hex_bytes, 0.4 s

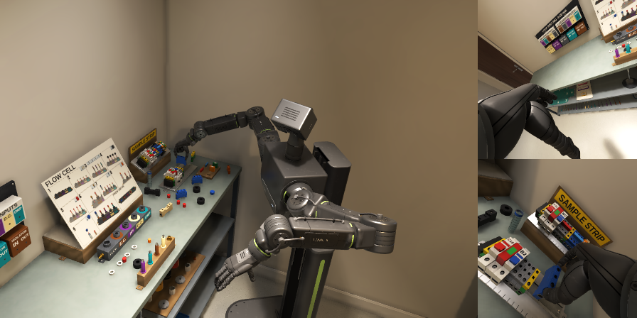R -219 1073 1862, 0 100 -1, -96 0 29, 25, tips 13 13 104, 12 64 105, 6 38 53, -8 36 47, -19 35 43. L 60 842 798, 0 100 0, 98 0 21, 81, tips 13 10 103, 18 -89 104, 3 -90 105, -11 -90 102, -24 -88 86. Base. Camera 1193, 4 49 87, 100 -8 0

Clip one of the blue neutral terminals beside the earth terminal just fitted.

7EF80B9507FE804811DE98008008008008008008008008008008008008008008008047FC800800800800000800800800800800800800800800800800800800800800800800800
